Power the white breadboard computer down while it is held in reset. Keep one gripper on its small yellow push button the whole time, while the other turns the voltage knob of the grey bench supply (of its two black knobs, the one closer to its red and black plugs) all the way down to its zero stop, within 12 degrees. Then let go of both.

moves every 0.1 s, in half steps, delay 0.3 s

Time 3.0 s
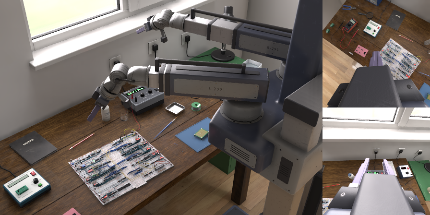C536 R474706699452555568582500557042e525671644 L431724545447584508515500599000e489671536

R501500502 L503502501
R500508500e500510500 L503508501e501510502
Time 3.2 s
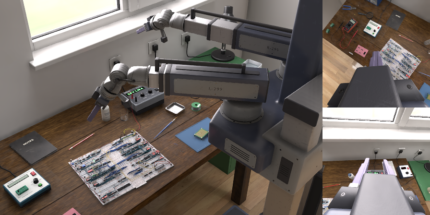C536 R474706699452555568582500557042e525671644 L431724545447584508515500599000e489671536

R502516499e500518500 L501516502e501518502
R502524499e502526499 L501524502e501526502
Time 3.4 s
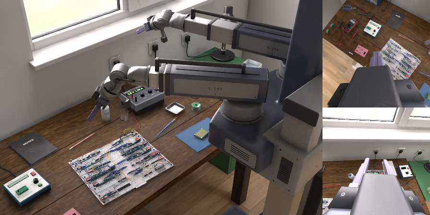C536 R474706699452556568582500557042e525671644 L431724545447584508515500599000e489671536

R503532501e502534499 L501532502e501534502
R501540502e501542502 L502540499e500542500
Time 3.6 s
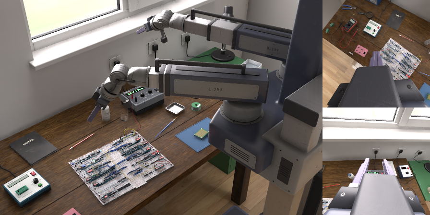C536 R474707699453556568582500557042e525672644 L431725545447585508515500599000e489672536

R501548502e501546502 L502548499e498546501
R500554500e499550503 L502554499e496550501
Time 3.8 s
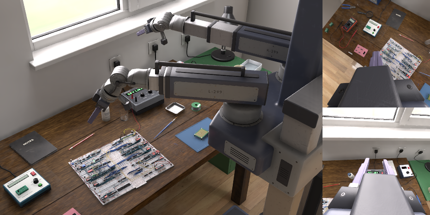C536 R474710699452556568582500557042e525674644 L431728545447584508515500599000e489674536

R502560499e499550503 L501560502e492550503
R502560499501500502500e499550503 L501560502e492550503
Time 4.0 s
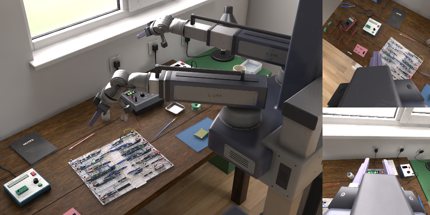C536 R474714699453556568582500557042e525678644 L431732545447584508515500599000e489678536

R503556501e499550503 L501560502e494550502
R501556502e499550503 L502558499e498550501
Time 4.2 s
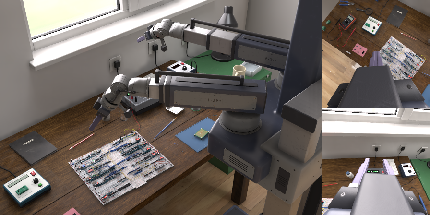C536 R474719699453556568582500557042e525683644 L431737545448585508515500599000e489683536

R501554502e498550501 L502556499e500550500
R500556500e498550501 L502558499e498550501
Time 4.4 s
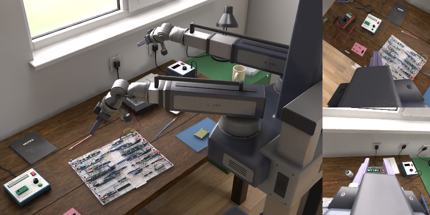C536 R474725699453557567582500557042e525688645 L431743545448585508515500599000e488688536

R502554499e500550500 L503556501e498550501
R502554499e500550500 L501556502e499550503
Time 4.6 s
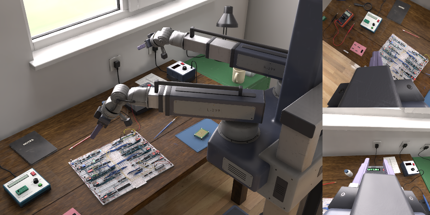C536 R474730699453557567582500557042e525693645 L431748545449585508515500599000e488693536

R503554501e500550500 L501556502e499550503
R501556502e498550501 L500556500e498550501
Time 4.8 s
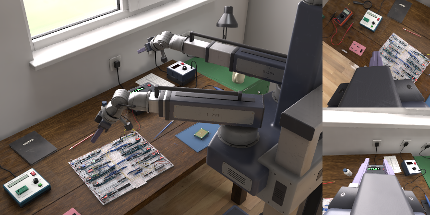C536 R474735699453557567582500557042e525698645 L431753545449585508515500599000e488698536

R501556502e498550501 L502558499e498550501
R500556500e498550501 L502558499e498550501
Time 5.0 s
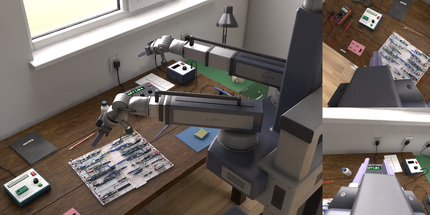C536 R474740699453557567582500557042e525703645 L431758545448585508515500599000e488703536

R502556499e500550500 L502558499e498550501
R502556499e500550500 L500558500e498550501
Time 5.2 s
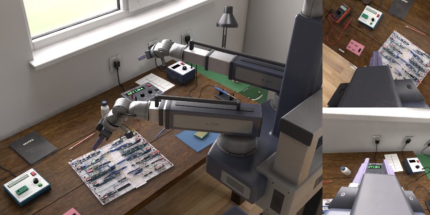C536 R474745699453557567582500557042e525708645 L431762545448585508515500599000e488708536

R502554499e500550500 L501556502e499550503
R501554502e500550500 L501556502e499550503
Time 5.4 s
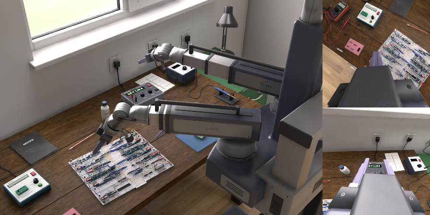C536 R474750699453557567582500557042e525713645 L431768545449585508515500599000e488713536

R501554502e498550501 L503556501e501550502
R501556502e498550501 L502558499e498550501
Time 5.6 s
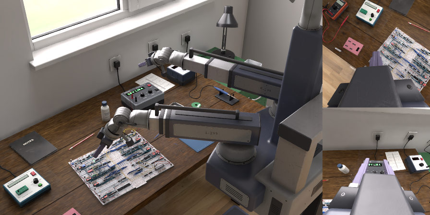C536 R474755699453557567582500557042e525718645 L431773545449585508515500599000e488718536

R502556499e500550500 L502558499e498550501
R502554499e500550500 L500556500e498550501
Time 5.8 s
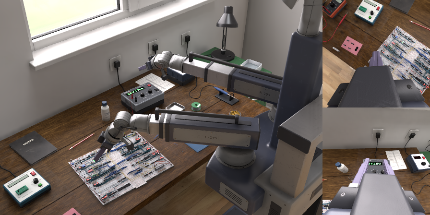C536 R474760699453557567582500557042e525723645 L431778545448585508515500599000e488723536

R502556499e498550501 L500558500e498550501
R500556500e498550501 L500558500e498550501
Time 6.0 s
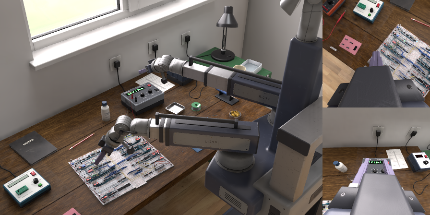C536 R474765699453557567582500557042e525728645 L431783545449585508515500599000e488728536

R500556500e498550501 L503558501e498550501
R500554500e500550500 L503556501e501550502
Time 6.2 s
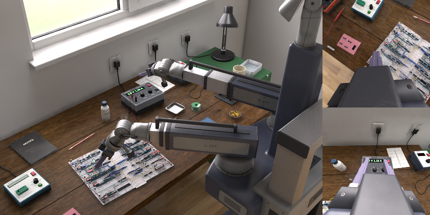C536 R474770699453557567582500557042e525733645 L431788545449585508515500599000e488733536

R503556501e500550500 L503558501e499550503
R503554501e500550500 L500556500e498550501
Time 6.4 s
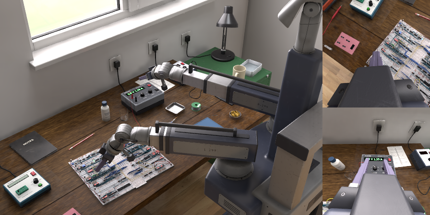C536 R474775699453557567582500557042e525738645 L431793545449585508515500599000e488738536

R503554501e500550500 L500556500e498550501
R500554500e498550501 L500556500e498550501
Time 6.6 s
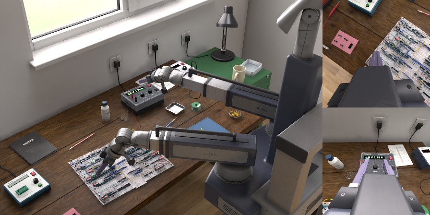C536 R474780699453557567582500557042e525743645 L431798545449585508515500599000e488743536

R500556500e498550501 L502558499e498550501
R500554500e498550501 L502556499e501550502
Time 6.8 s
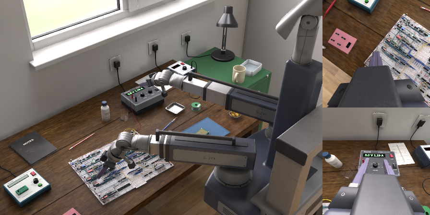C536 R474785699453557567582500557042e525748645 L431803545449585508515500599000e488748536

R500550500e502550499 L501550502e503550501
R500542500e503550497 L501542502e506550500
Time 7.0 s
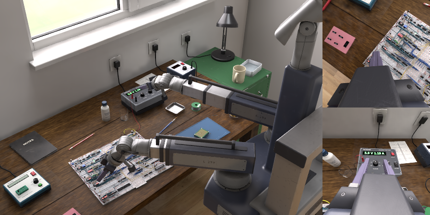C536 R474790699453557567582500557042e525753645 L431808545448585508515500599000e488753536

R503532501e501540497 L501534502e504540501
R503522501e502526499 L502522499e503526501
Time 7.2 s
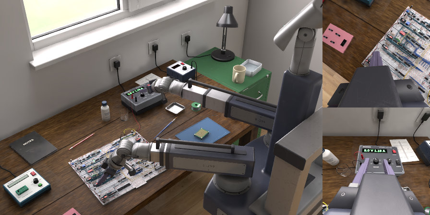C536 R474795699453557567582500557042e525758645 L431813545448585508515500599000e488758536

R503512501e500514500 L500512500e500514500
R500506500
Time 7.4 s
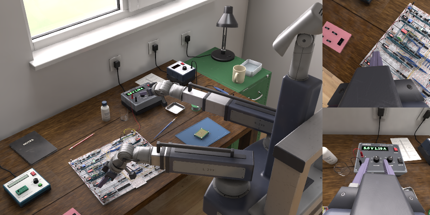C536 R473799699452556568582500557042e525763644 L431817545447585508515500599000e489763536

L500500500
hold
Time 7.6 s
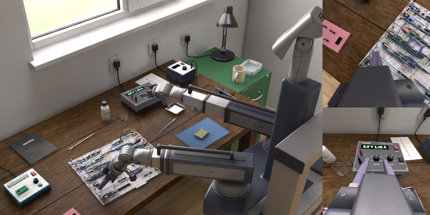C536 R474801699452555568582500557042e525766644 L431819545447584508515500599000e489766536

hold
hold
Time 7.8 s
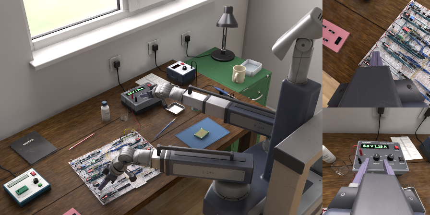C536 R474801699452555568582500557042e525766644 L431819545447584508515500599000e489766536

hold
hold
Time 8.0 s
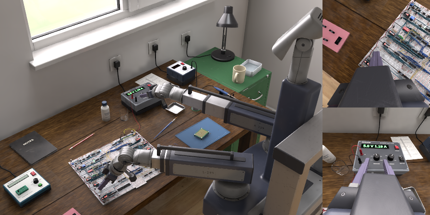C536 R474801699452555568582500557042e525766644 L431819545447584508515500599000e489766536

hold
hold
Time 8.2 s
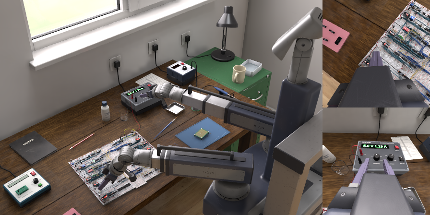C536 R474801699452556568582500557042e525766644 L431819545447584508515500599000e489766536

R497502510499500498500 L503506501498500494500
R490506521497500497500 L503514501498500488500
